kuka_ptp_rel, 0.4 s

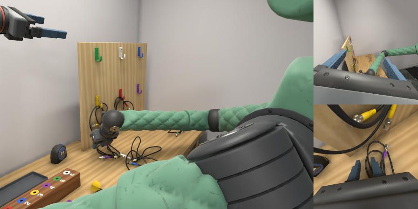R joints 66 26 -77 101 -149 85 74, 865 5 34, 63 -4 -78, -6 -100 0, 30. L joints 54 40 -8 110 -65 71 -40, 709 245 537, 18 -98 -7, -94 -15 -31, 110. Torso joints 585. Base. Camera -21 514 522, 69 -67 -27, -69 -72 5

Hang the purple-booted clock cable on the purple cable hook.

R: PTP_REL {A1 -0.75, A2 -0.23, A3 -0.37, A4 -0.81, A5 -0.91, A6 -0.61, A7 0.40}
